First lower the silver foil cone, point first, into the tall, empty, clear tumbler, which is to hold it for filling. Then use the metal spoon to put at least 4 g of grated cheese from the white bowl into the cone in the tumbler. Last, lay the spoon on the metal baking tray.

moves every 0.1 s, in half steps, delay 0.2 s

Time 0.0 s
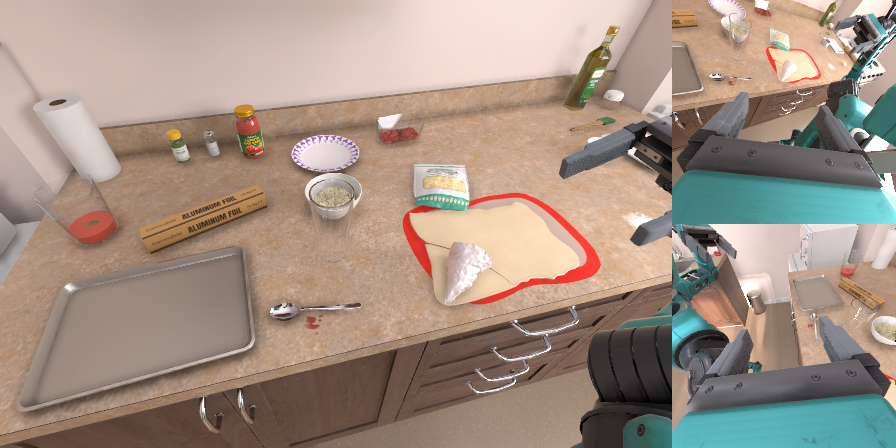C545 R570555316409536481477493597094e643604314 L496556253542546578591474467094e444592181

hold
R499504504498504499500
R500512508493508496500
R500522515488514493500
R498530523483522490500
R497534528480526487500
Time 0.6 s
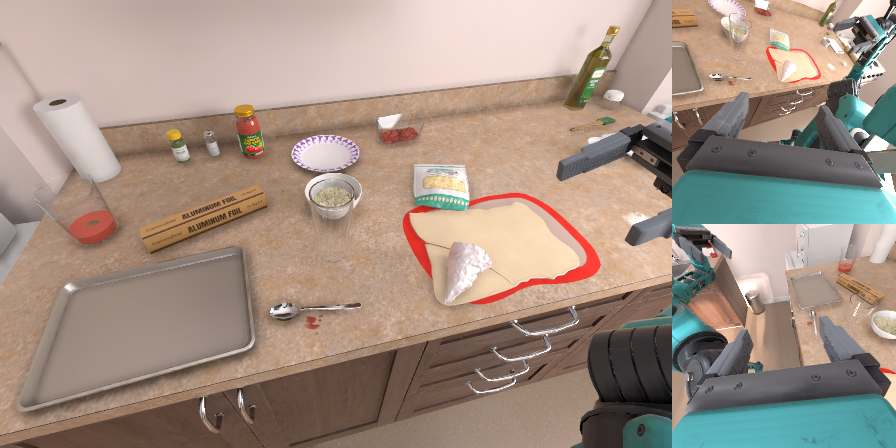C545 R570559319409539486485500599094e644605311 L496556253542546578591474467094e444592181

R499536527478526487500
R498534525478526487500
R498532525480526487500
R500532525480528487500e505498486
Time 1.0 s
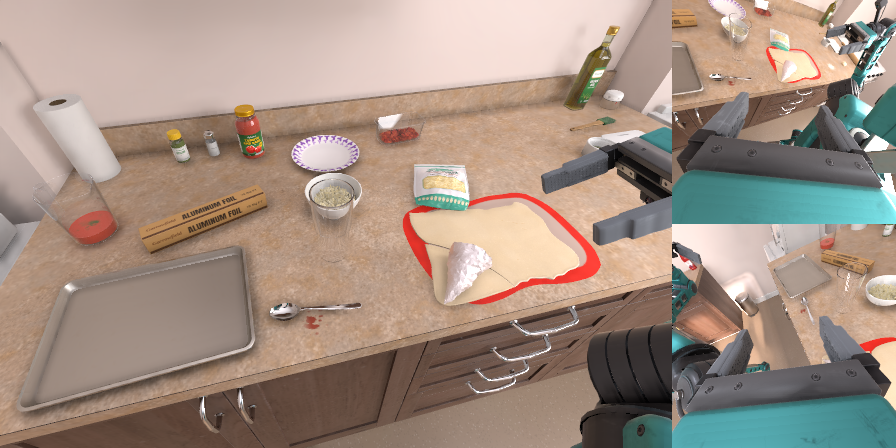C545 R569567325412547497506517598094e648604303 L497556253542546578591474467094e444592181

R500532523478528487500e500504498
R500530523478526487500e504494493
R499530521480526487500e508492490
R501528518480526487500e501496504
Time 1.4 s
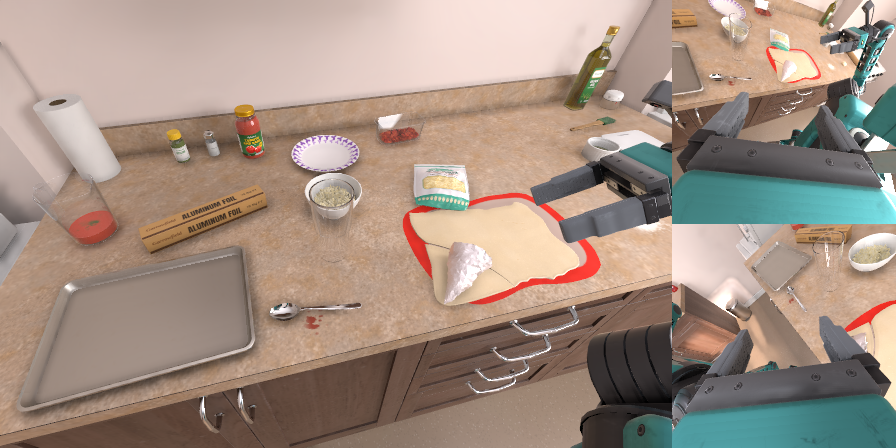C545 R569573330416555506526530592094e649603301 L496556253542546578591474467094e444592181

R501528520480526487500e501492504
R501528520478528487500e507482494
R501528518478528487500
R501526518480526487500
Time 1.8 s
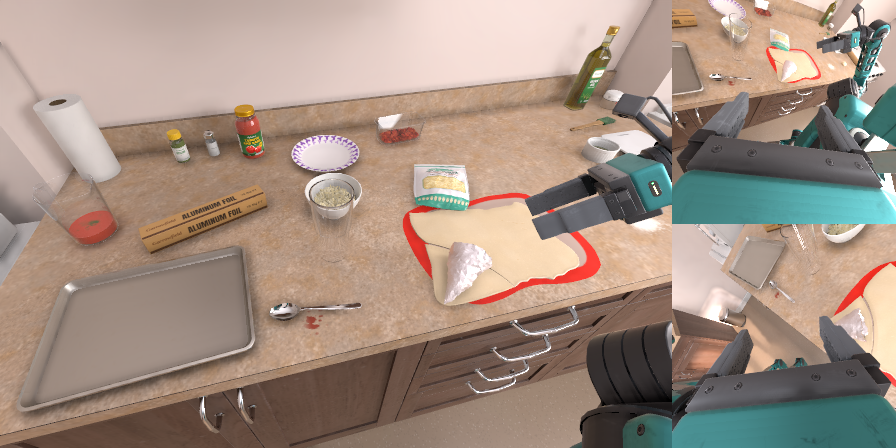C545 R569580334426566513550542576094e650601301 L496556253542546578591474467094e444592181

R503526518480526487500
R503526518478526487500
R502526516478526487500
R500526516481526488500
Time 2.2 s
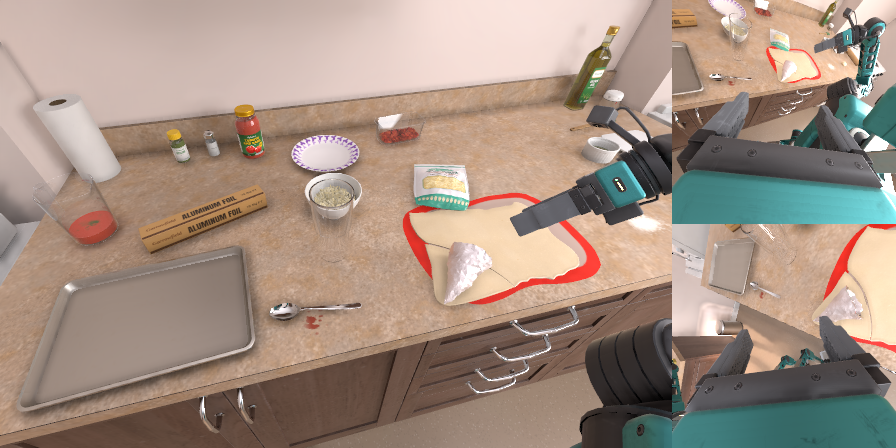C545 R570585338434574515566546559094e652594299 L496556253542546578591474467094e444592181

R500526516481526488500
R502526516480528487500
R502526516478528487500
R502526516478526487500e496470517
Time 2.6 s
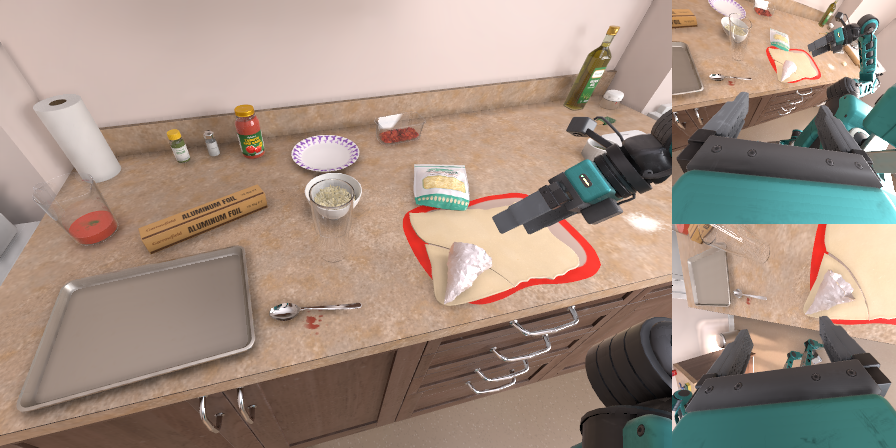C545 R570591342445582515581547536094e652585300 L496556253542546578591474467094e444592181

R502526516478526487500
R502526516480526487500
R502526514480526487500
R502528514480526487500
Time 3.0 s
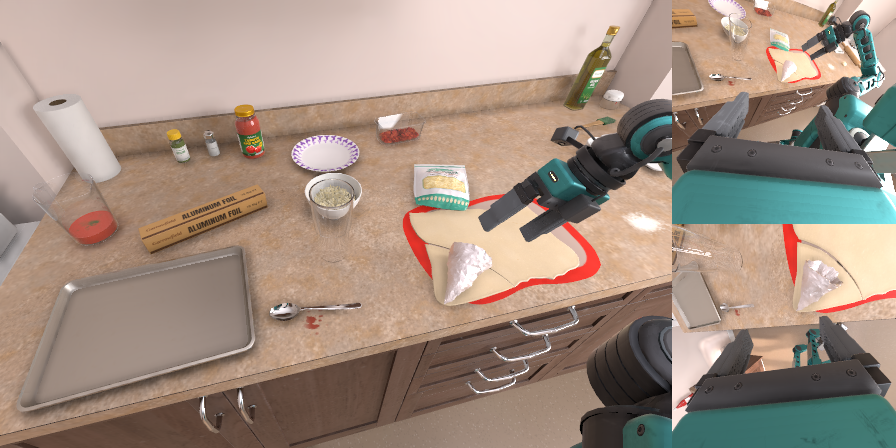C545 R570597345457590511590542511094e651578304 L496556253542546578591474467094e444592181

R502528516478526487500
R502528516478526487500
R502528516480526487500
R500528516480526487500
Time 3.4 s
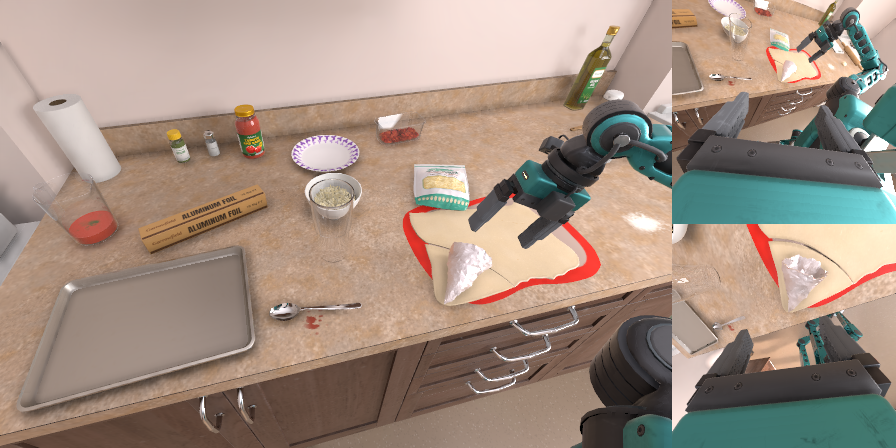C545 R571604349469595502594531483094e648572309 L496556253542546578591474467094e444592181

R500528516478528487500
R500530516479528489500
R501532518481526488500
R501532518480526487500
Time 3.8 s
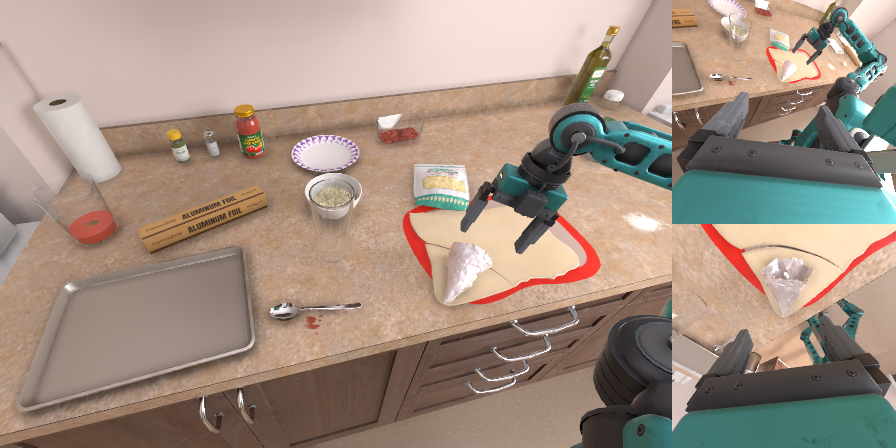C545 R571610352477597493590519462094e644567316 L496556253542546578591474467094e444592181

R499532519480526487500
R498528517483522490500
R499522513488514493500
R500512506493508496500
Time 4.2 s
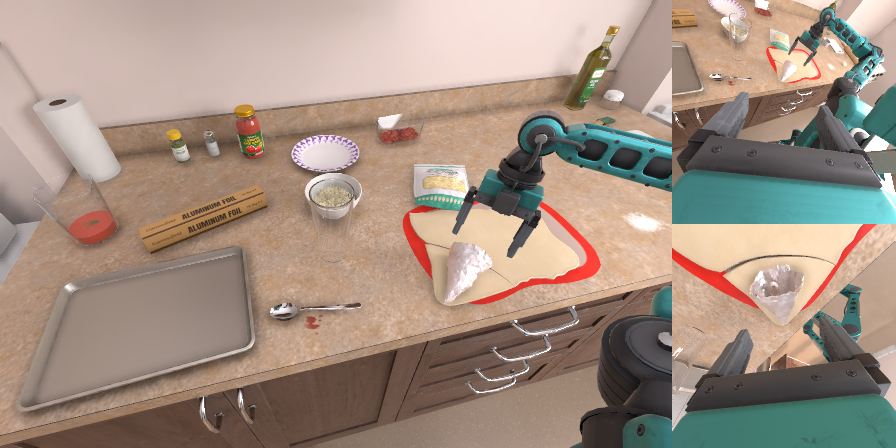C545 R571617356483597482582503443094e640566323 L496556253542546578591474467094e444592181

R500504502
hold
hold
R500502500
R496514499
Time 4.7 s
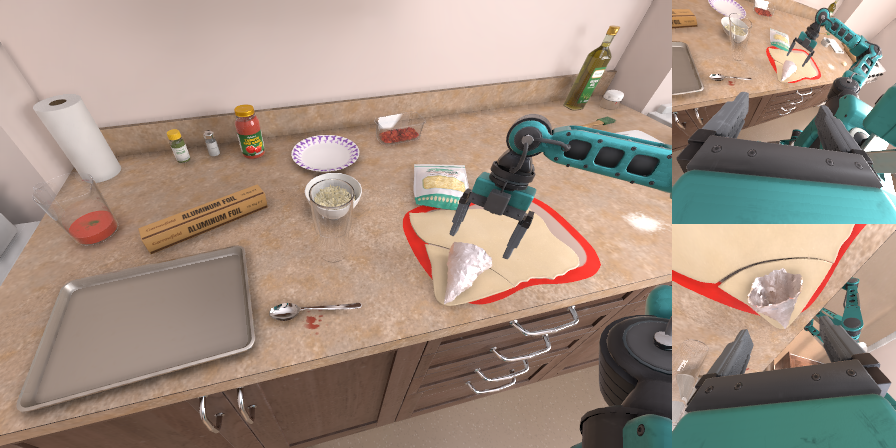C545 R571619357485597479580500440094e638566325 L496556253542546578591474467094e444592181

R492530500
R492546500500502500500
R496558499
R500560500
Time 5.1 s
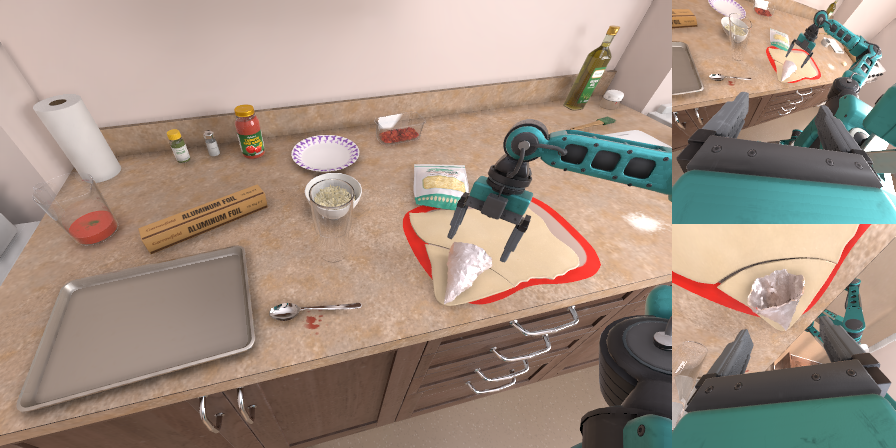C545 R569625357484597479580500440094e638566326 L496556253542546578591474467094e444592181

R501554504
R506542509
R509528512
R512514515
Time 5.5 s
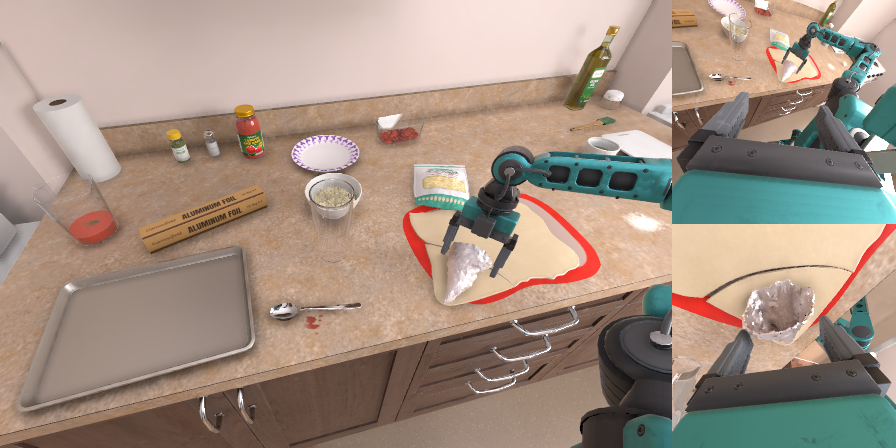C545 R570637358484597479580500440094e637567327 L496556253542546578591474467094e444592181

R513508517
R513506517
R512504515
R506502509
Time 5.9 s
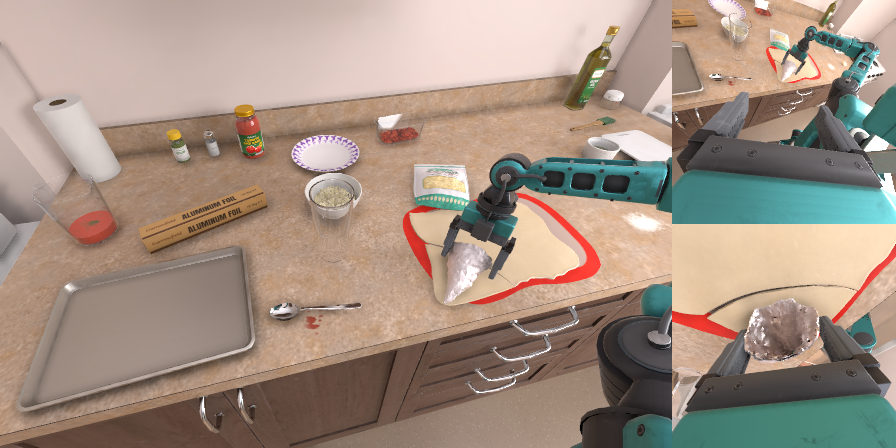C545 R573639362484597479580500440094e636567328 L496556253542546578591474467094e444592181

hold
R500500500
hold
R500500500500500500497
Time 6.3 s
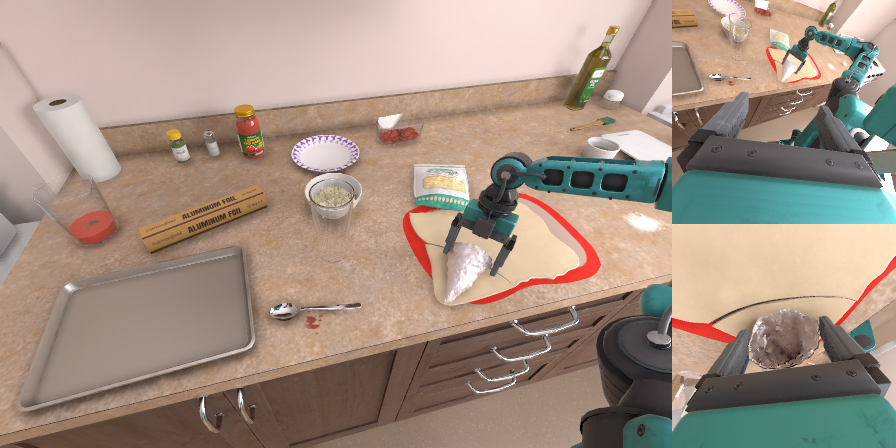C545 R573640363484597479580500440094e636567328 L496556253542546578591474467094e444592181

R500500500
hold
R500500500500500500497
hold
hold
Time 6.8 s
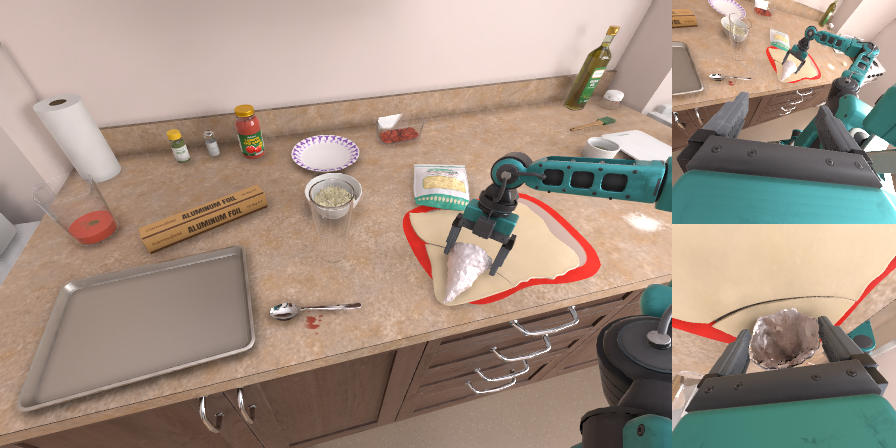C545 R573640363484597479580500440090e636567328 L496556253542546578591474467094e444592181

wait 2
R500494498505500497500
R497486497510500491500
R497482497514500488500e501498498
R497480495515500488500e505500495
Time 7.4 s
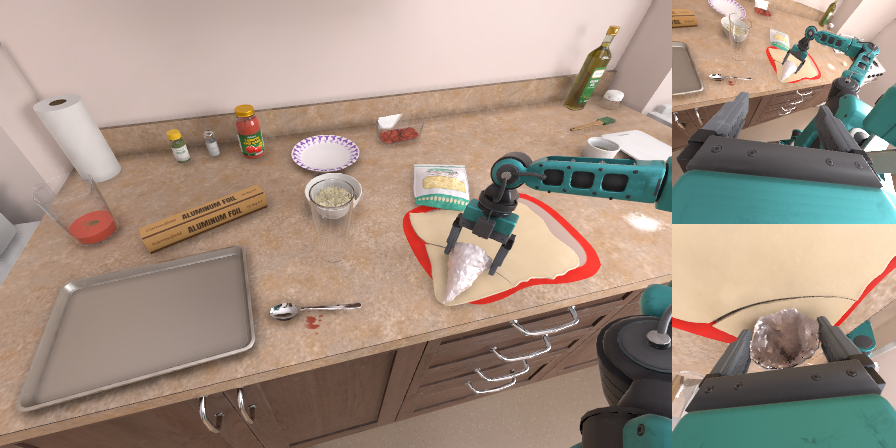C545 R573638362487598483580500440089e636566328 L497556253542546578591474467094e444592181

R497478495515500488500
R495478495515500488500
R495480495516498490500
R493478498515496492500
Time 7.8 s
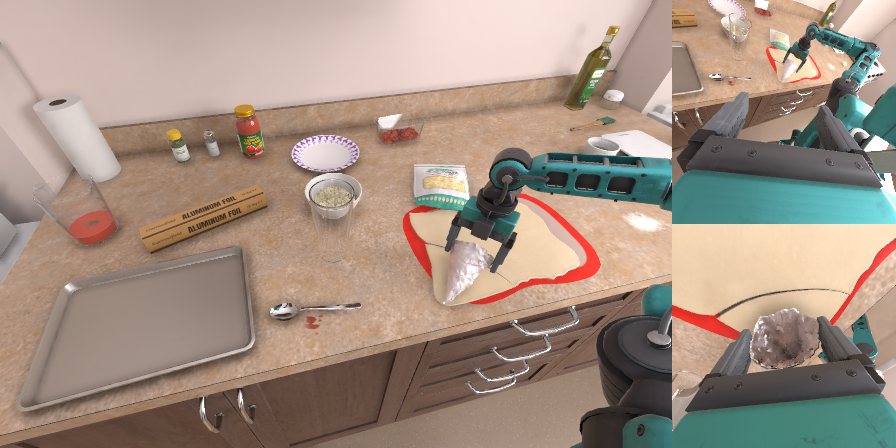C545 R572633361497600495580500440089e636566327 L496556253542546578591474467094e444592181

R484466504514488498500
R473454509515480502500
R468444510517474504500
R464440511520470505500
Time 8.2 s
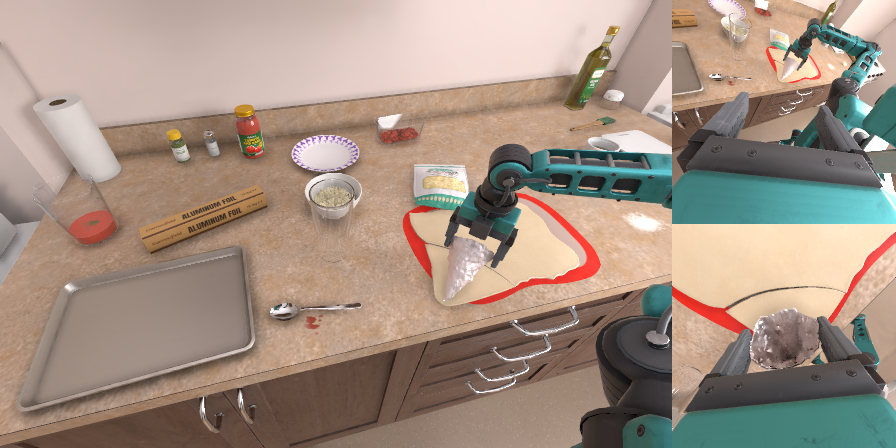C545 R569626362499600507585505447089e636565327 L496556253542546578591474467094e444592181

R458440513520470507500
R456438513520470507500
R454440514520470505500
R452440512518470506500
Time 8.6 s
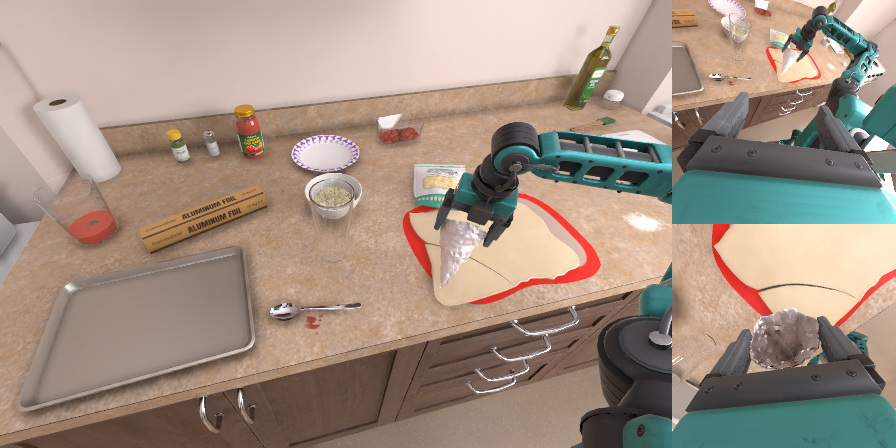C545 R560612365491597521594515470089e634567330 L496556253542546578591474467094e444592181

R450440513518470508500
R450440515520470507500
R452442514520470505500
R452442512520470505500
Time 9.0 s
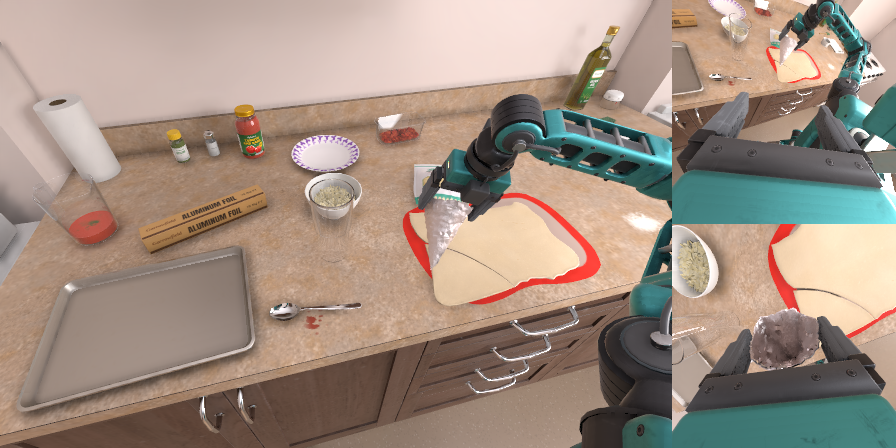C545 R550600367482593531597522492089e628571337 L496556253542546578591474467094e444592181

R451442510520470507500
R452442512520470507500
R452440512520470507500
R451440510520470507500e440526530
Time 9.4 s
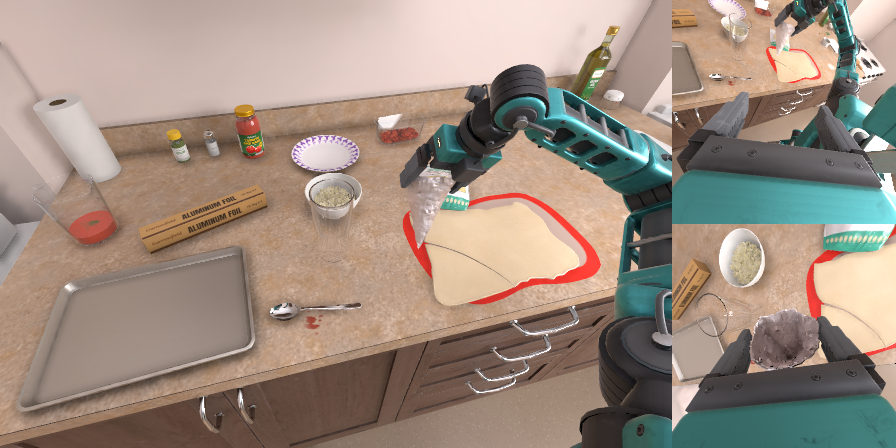C545 R540587370469587540595525518089e618577345 L496556253542546578591474467094e444592181

R451440510520470505500e440518530
R449440511520470505500e439510526 Le500500498
R449448509520470507500e446504516
R449454509520470507500
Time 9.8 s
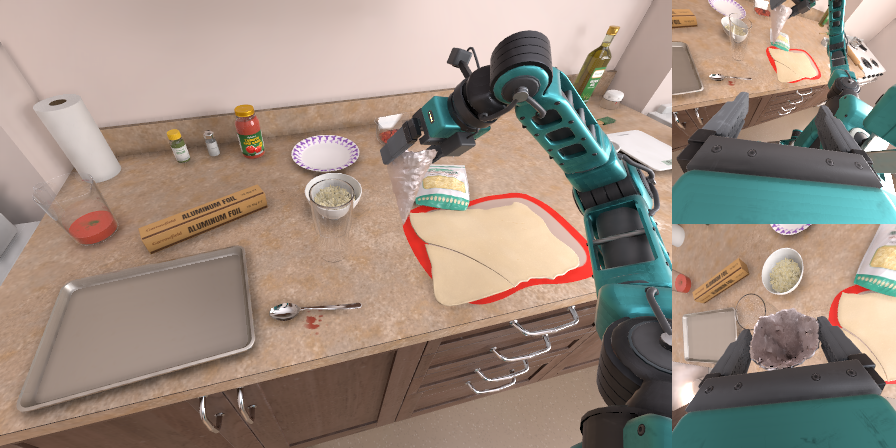C545 R527572373454578543585524547089e604582352 L496556253542546578591474467094e444591181

R449464511520470507500
R449476509520470507500
R451488508520470507500
R451496508520470507500
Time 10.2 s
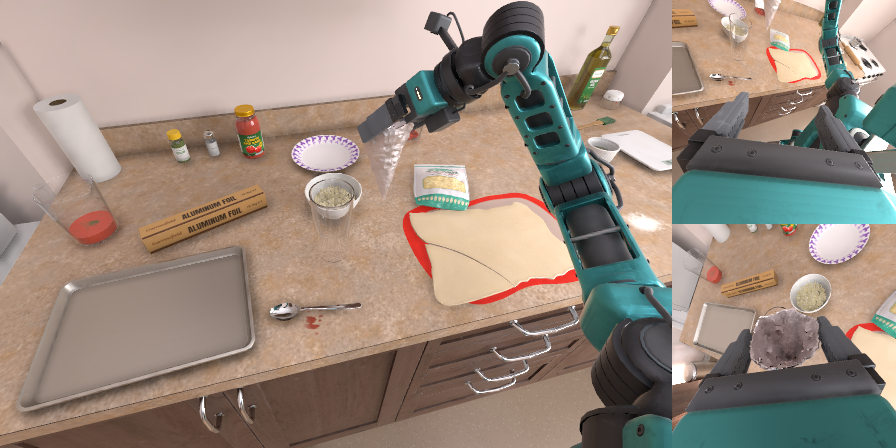C545 R516564375440568542570519569089e596583354 L496556253542546578591474467094e444591181

R452500508520470507500
R452502506520470507500
R452502506520470507500
R454502506518472506500
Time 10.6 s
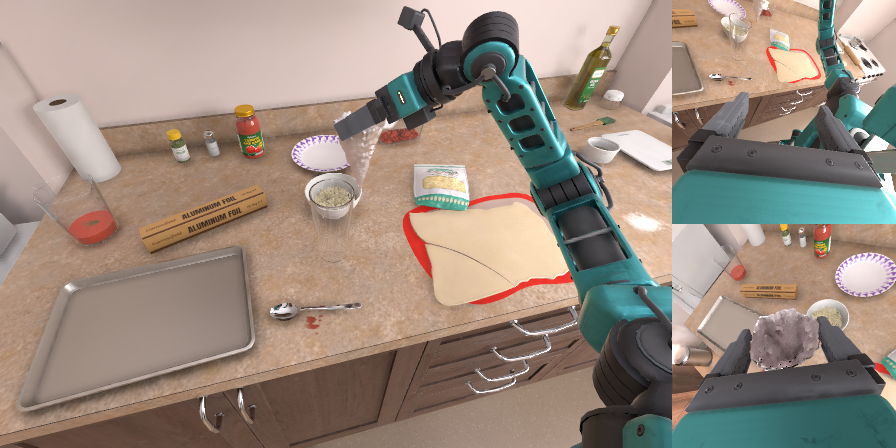C545 R506563377429560538554511584089e595585354 L496556253542546578591474467094e444591181

R464502505516478504500
R476502502511484503500
R488502501
hold
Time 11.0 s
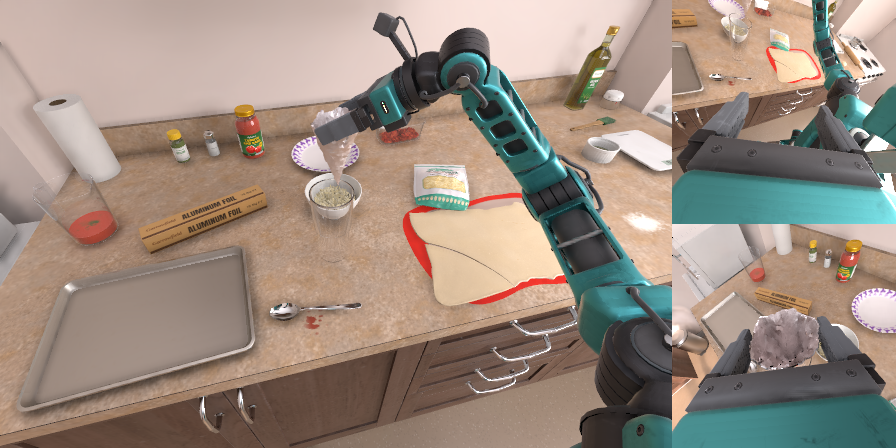C545 R497564378420552531536501593089e593587355 L496556253542546578591474467094e444591181

hold
hold
R502518500
R500542498
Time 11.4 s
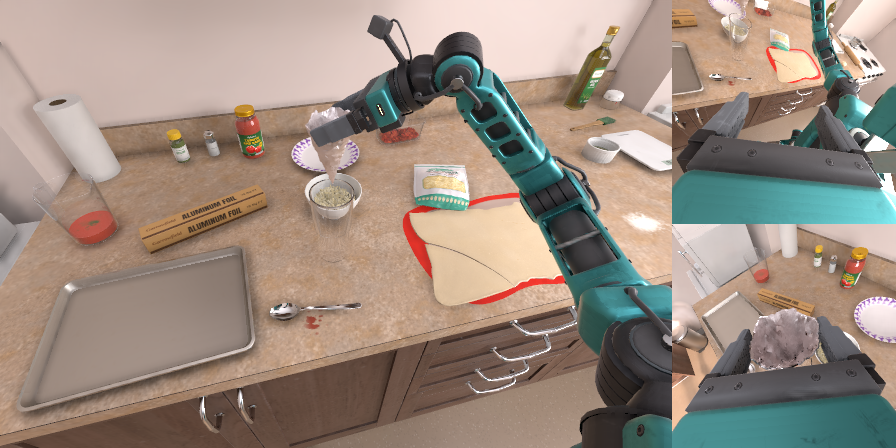C545 R496564378420552530535500594089e592587355 L496556253542546578591474467094e444591181

R500568498
R500586498
R500590498
R500582500
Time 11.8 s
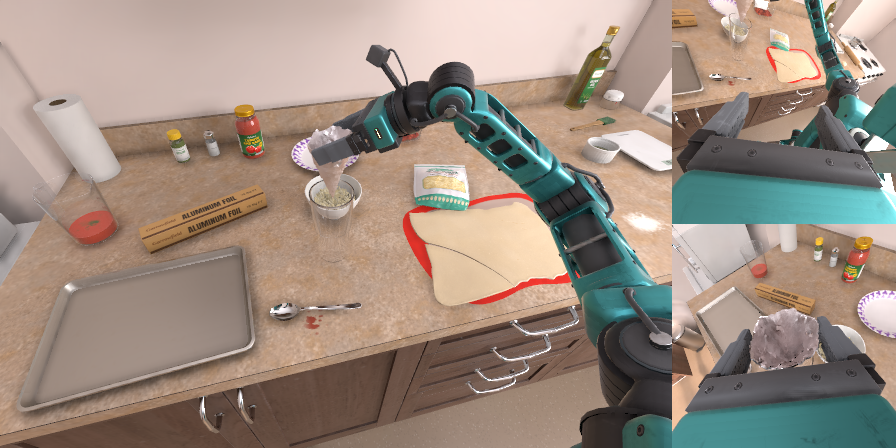C545 R496578378420552530535500594089e602589352 L496556253542546578591474467094e444591181

R500562500
R500542500
R502530500
R502524500
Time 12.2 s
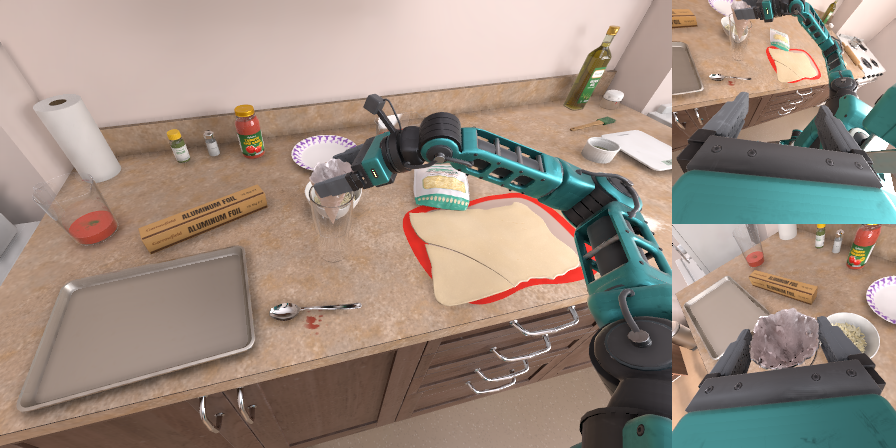C545 R496593377420552530535500594089e609587350 L496556253542546578591474467094e444591181

R500514500
R500506500500500500505
hold
hold
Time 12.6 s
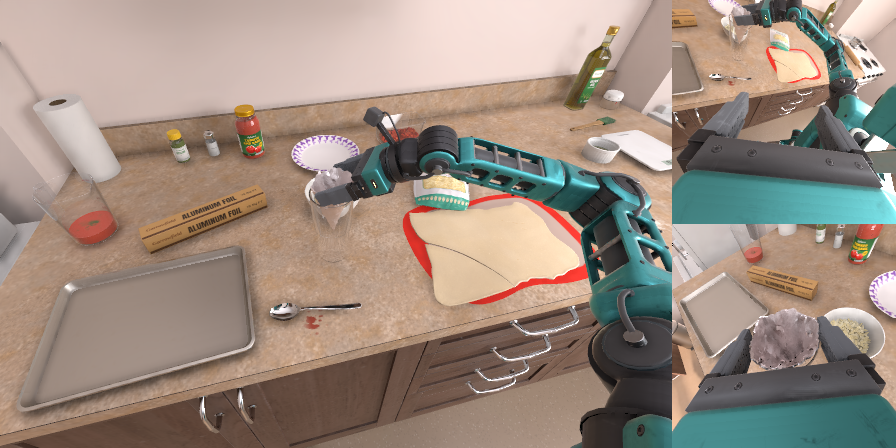C545 R496596377420552530535500594090e611586349 L496556253542546578591474467094e444591181

hold
hold
hold
hold
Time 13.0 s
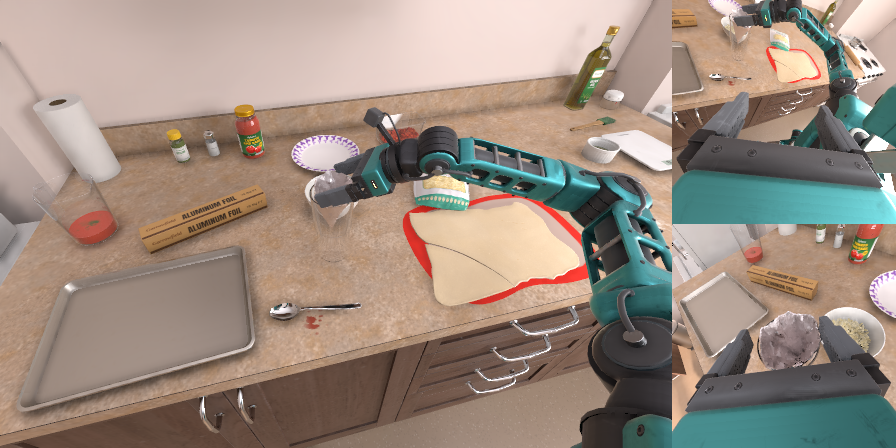C545 R496596377420552530535500594094e611586349 L496556253542546578591474467094e444591181

hold
hold
hold
hold
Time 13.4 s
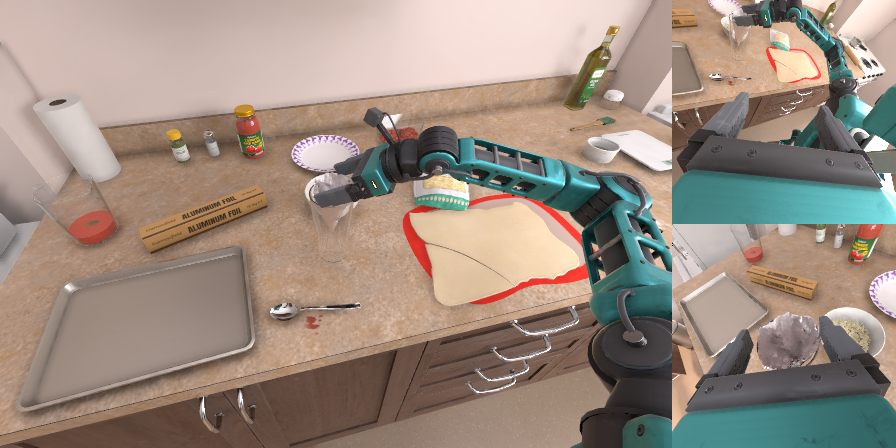C545 R496596377420552530535500594094e611586349 L496556253542546578591474467094e444591181

R502480500
R505462495
R514454474500496500500
R522454449500492500500
R530478422500490498500
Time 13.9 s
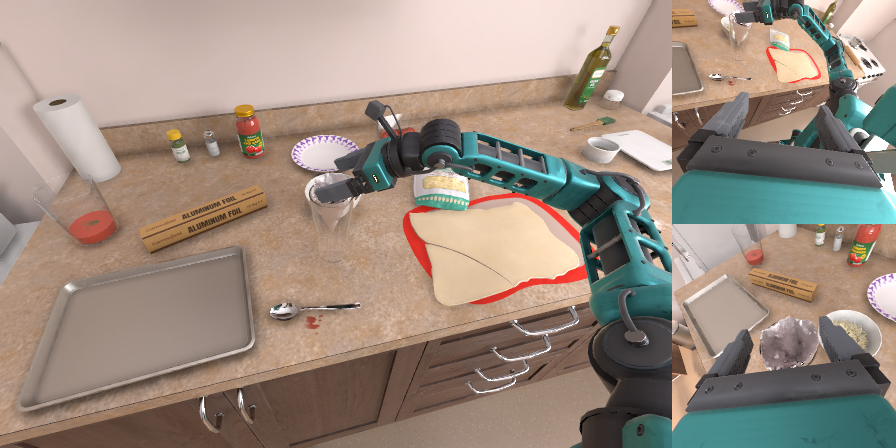C545 R498589375419551529534500594094e611585349 L496556253542546578591474467094e444591181

R532504405500488498500
R532522399500486498500
R529534402499482496486
R518558415499478496500
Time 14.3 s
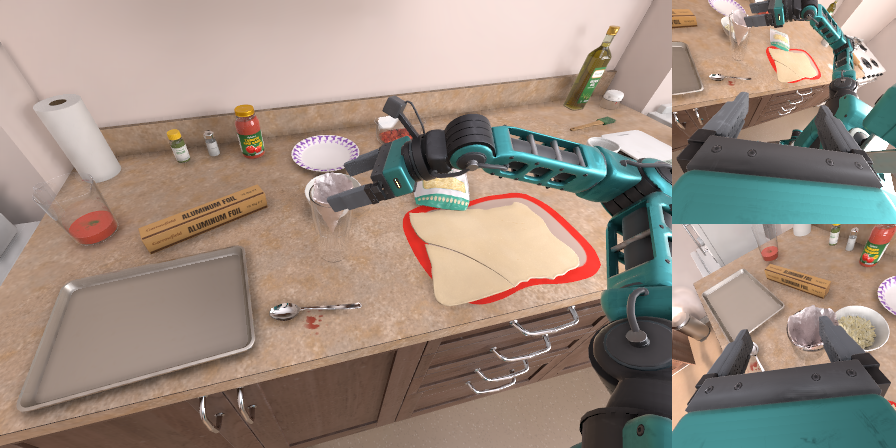C545 R504588355418552522525500597094e622572342 L496556253542546578591474467094e444591181

R506580433499476496470
R493596456499474496500
R484602477499474496471
R479604489499476496500
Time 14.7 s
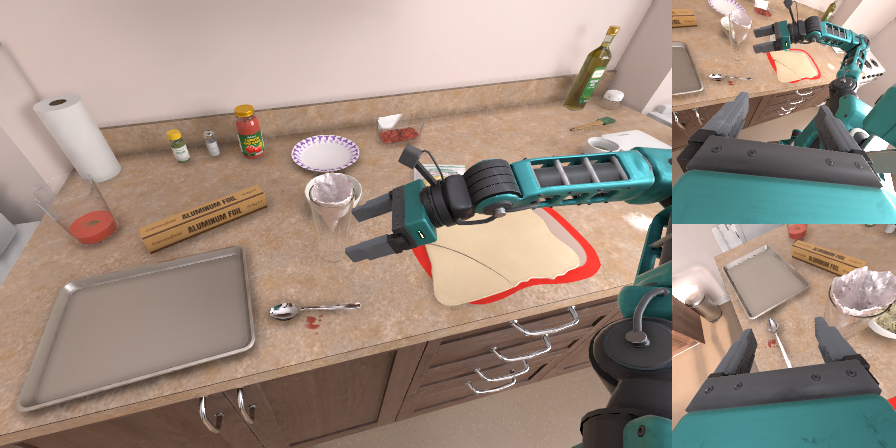C545 R506602341417555509510499599073e625567339 L496556253542546578591474467094e444591181

R480598493499478496483
R484576496500482498500
R491552496500488498500
R497526497
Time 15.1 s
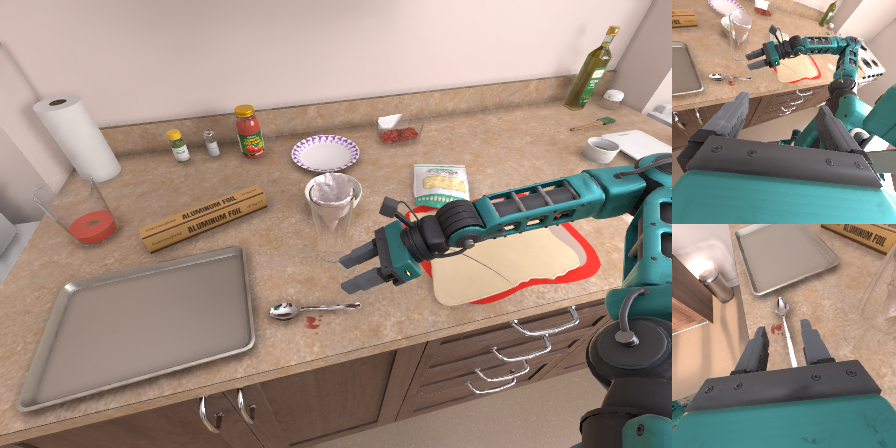C545 R502625339418557493491500600043e618577345 L496556253542546578591474467094e444591181

R500506500
hold
hold
hold
hold
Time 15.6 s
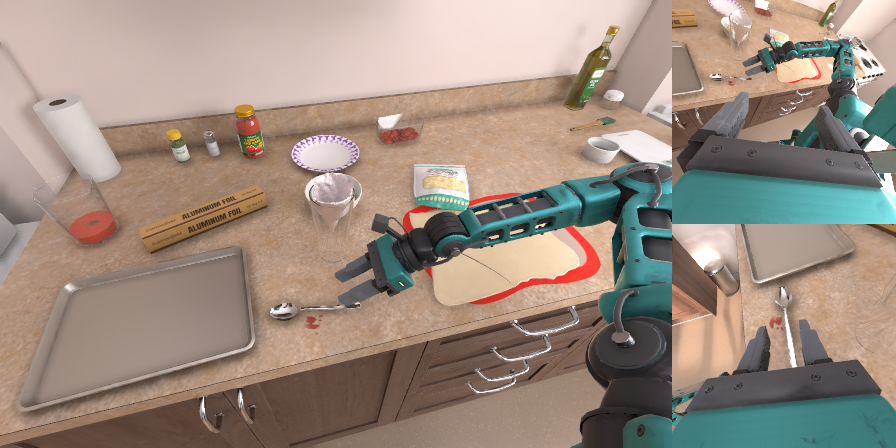C545 R501628338419557491489500599043e617579346 L496556253542546578591474467094e444591181

R496512499500500500496
R494528500500500500490
R492544500
R492550500500498500490
R494542500
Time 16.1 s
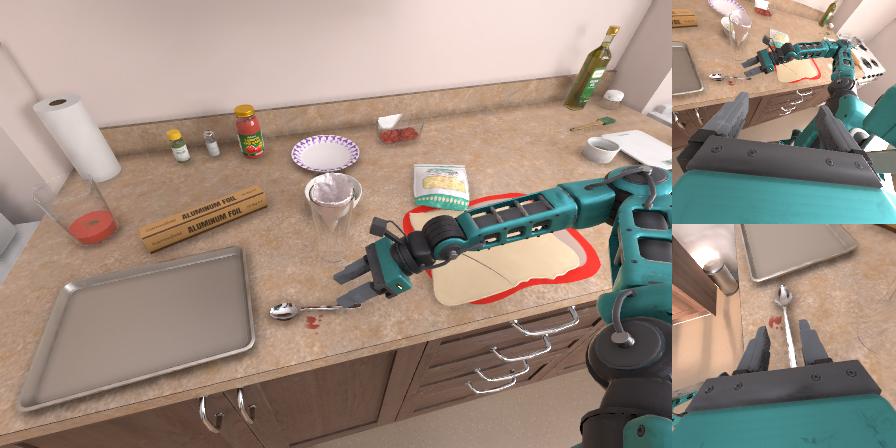C545 R500634338419557491489500599033e616583347 L496556253542546578591474467094e444591181

R498534499
R500524500
R500520502
R500512500
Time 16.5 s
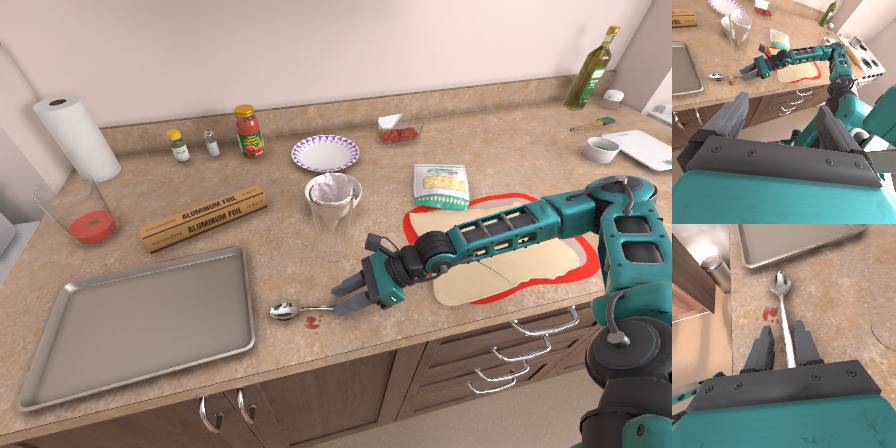C545 R499641338419557490488500599031e614587348 L496556253542546578591474467094e444591181

hold
hold
R500500500500500500469
hold
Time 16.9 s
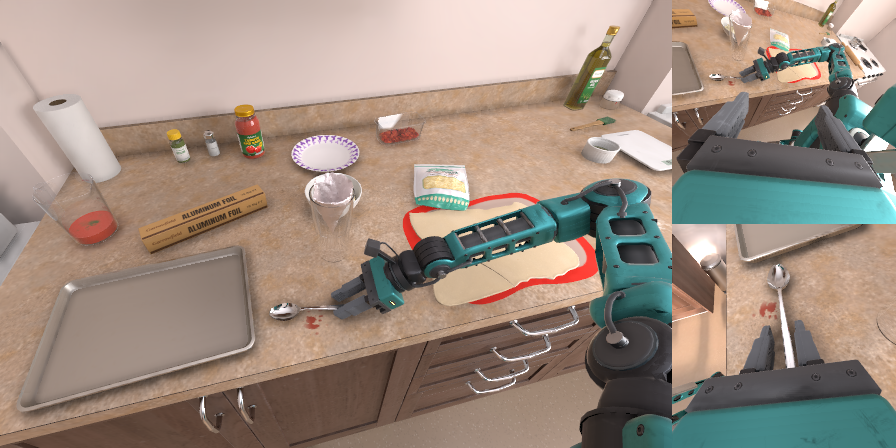C545 R499644338419557490488500599031e613588348 L496556253542546578591474467094e444591181

hold
hold
hold
hold
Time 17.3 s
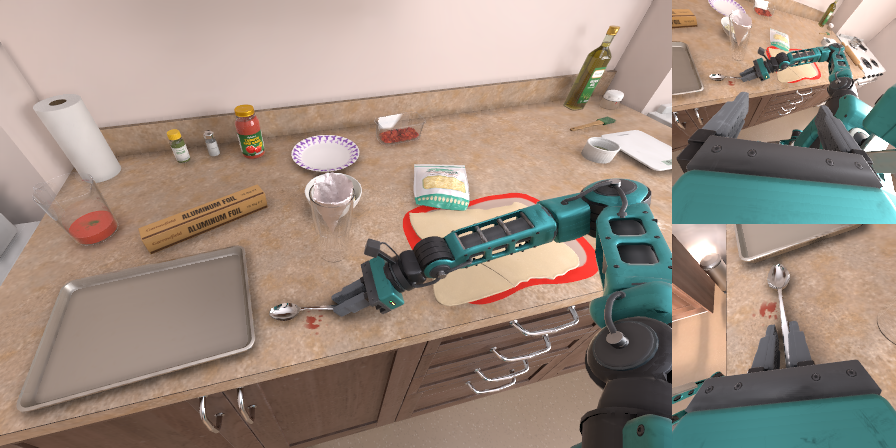C545 R499644338419557490488500599011e613588348 L496556253542546578591474467094e444591181

hold
hold
R500480500
R500458500
R501438504501500498500
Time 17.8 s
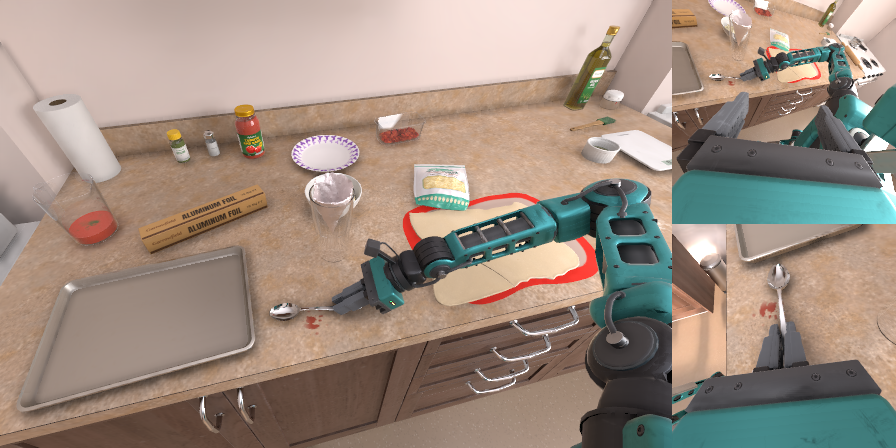C545 R499641338419557490488500599010e614587348 L496556253542546578591474467094e444591181

R503424512499502496500
R509418527498508492500
R515412542497512488500
R519410549496514484500
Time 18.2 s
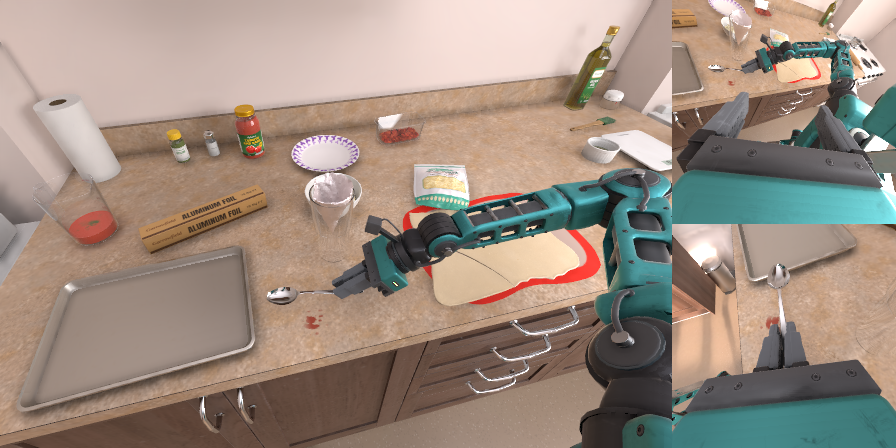C545 R501624342421561493492502600010e616581346 L496556253542546578591474467094e444591181

R522412554497516482500
R523410556497516482500
R522410554496516483500
R524412554496516483500
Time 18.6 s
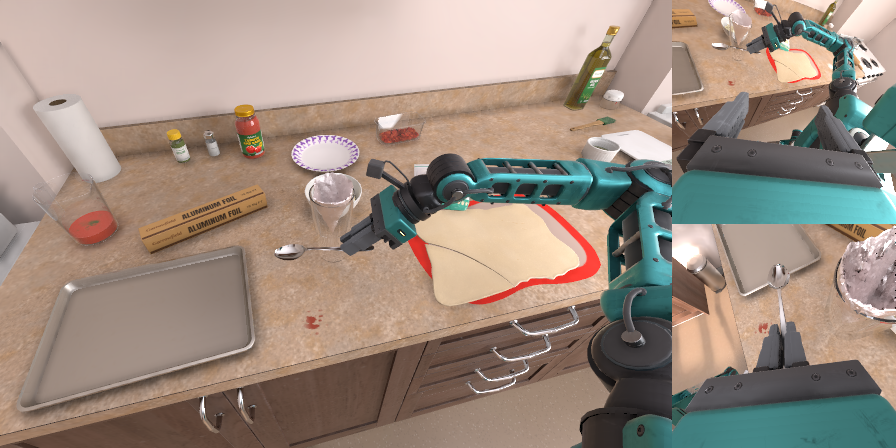C545 R505606353429570499503504600010e616579346 L496556253542546578591474467094e444591181

R525412556496518483500e427538531
R523412556497518480500e409524533
R523414558497518480500e405502531
R524420560497518480500e407476524
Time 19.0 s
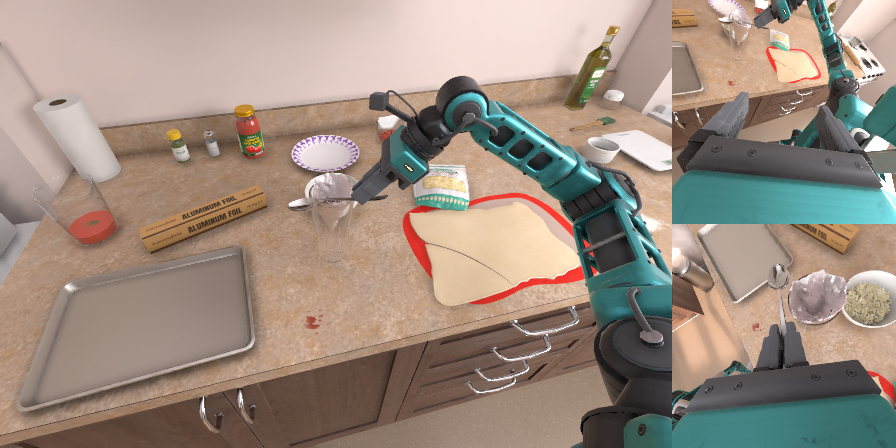C545 R511586365439579505516507598010e602586352 L497556253542546578591474467094e444591181

R527430565497520478500e425456513 Le500500500
R531472573496522474500e464448503
R534518576497524472500e496460499
R533560572498522476500e516480498
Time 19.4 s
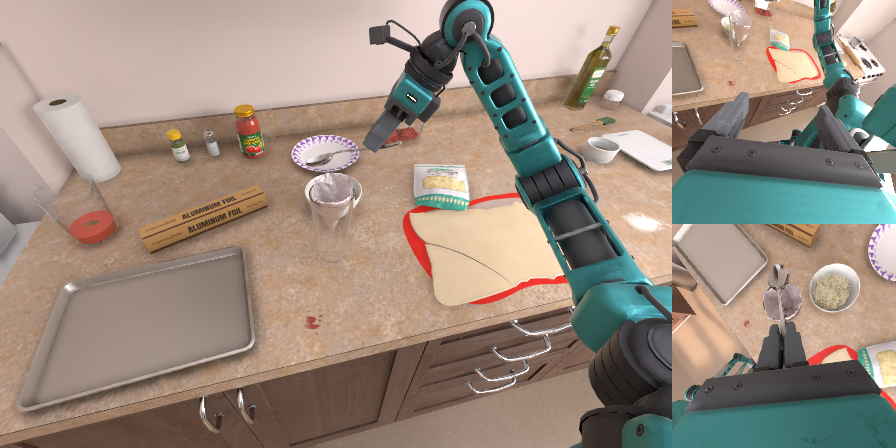C545 R517572379455589509531507595010e587578356 L496556253542546578591474467094e444591181

R528584563497520480500e526506496
R527592557497518482500
R524588552497516482500
R521570540498512486500
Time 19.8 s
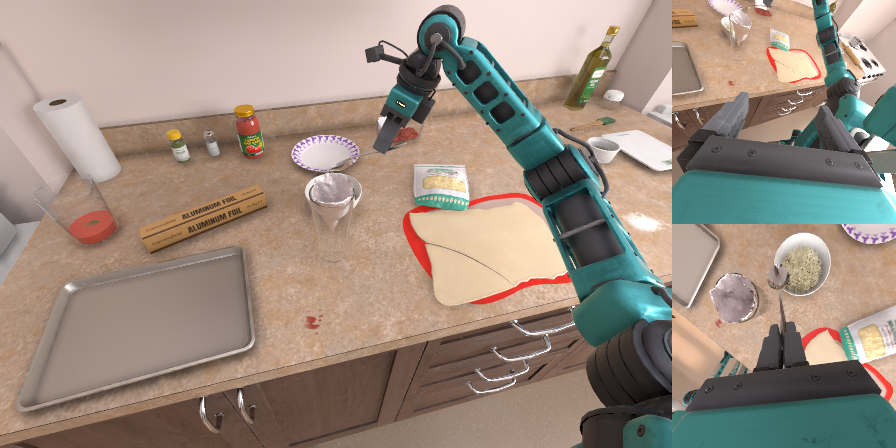C545 R524591395474596512548502588010e591578355 L496556253542546578591474467094e443592181

R513546526499508490500
R507522513
hold
hold
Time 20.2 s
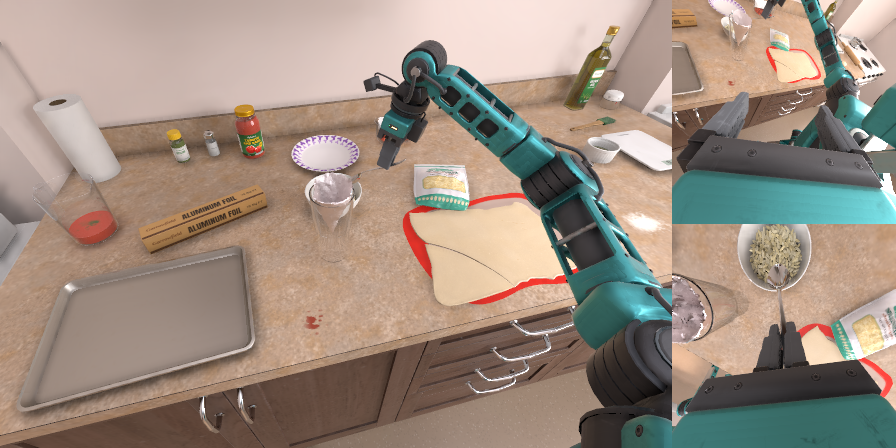C545 R527600400481597512552500585010e591580355 L496556253542546578591474467094e443592181

hold
hold
R496514499498500499500
R492530500497500495500
R490538502496500493500
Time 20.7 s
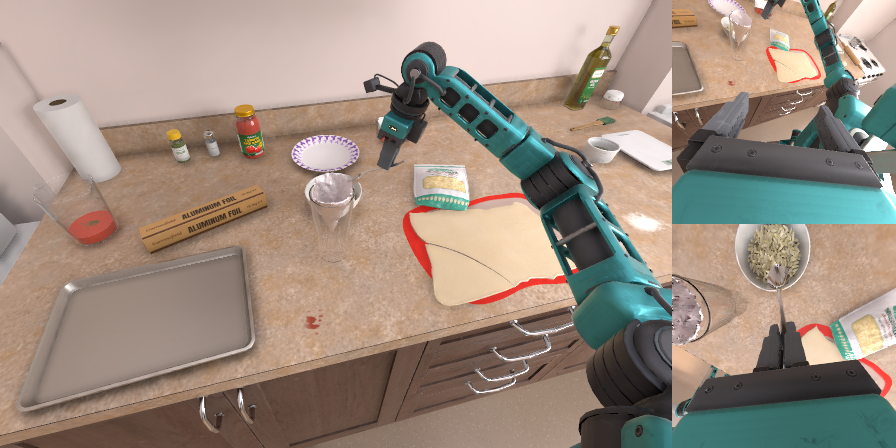C545 R527601400481598511552500585010e591581355 L497556253542546578591474467094e443592181

R492540502497500495500
R492542500497500495500
R490540501497500495500
R485538506
